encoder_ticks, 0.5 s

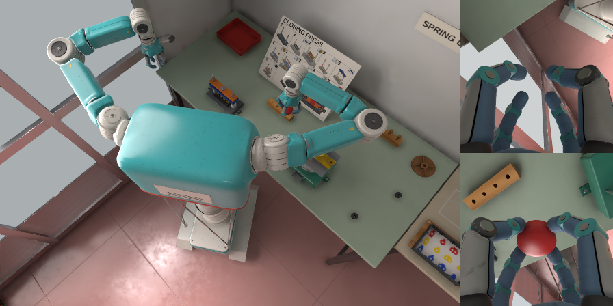R joints 54 78 -43 135 93 -95 -92, 332 -303 191, 1 0 -100, -94 35 -1, 36, tips 0 -24 123, 25 0 123, 0 25 123, -25 0 123. L joints 88 72 -67 113 -76 94 -48, 415 269 275, 0 0 -100, -34 -94 0, 32, tips 0 23 123, 23 0 123, 0 -22 123, -23 0 123. Torso joints 416. Base. Camera -341 -263 1258, 37 13 -92, 21 -98 -6
2662,2941,1564,3578,3104,967,1001,36,0,-24,123,25,0,123,0,25,123,-25,0,123,3046,2871,1291,3339,1188,3123,1496,32,0,23,123,23,0,123,0,-22,123,-23,0,123,416,0,0,2048

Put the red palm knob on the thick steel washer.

2813,2702,1452,3472,3060,912,894,21,0,-16,120,13,0,118,0,13,118,-13,0,118,3047,2871,1292,3338,1189,3123,1496,31,0,23,124,23,0,123,0,-22,123,-22,0,123,416,0,0,2048
